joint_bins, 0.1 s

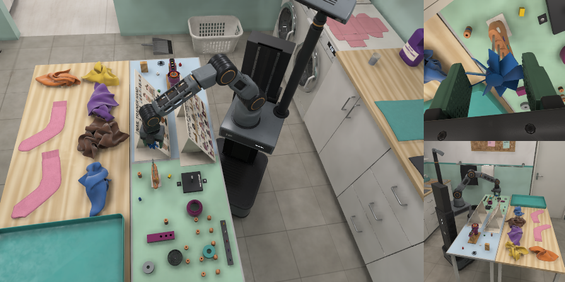R joints 38 32 84 1 63 -54, 467 -322 264, 2 0 -100, -26 97 -1, 57. Torso joints 558. Base. Camera 1062 117 1347, -54 -16 -83, -38 92 7

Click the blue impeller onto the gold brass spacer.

140 121 135 128 128 116 130 128 128 128 128
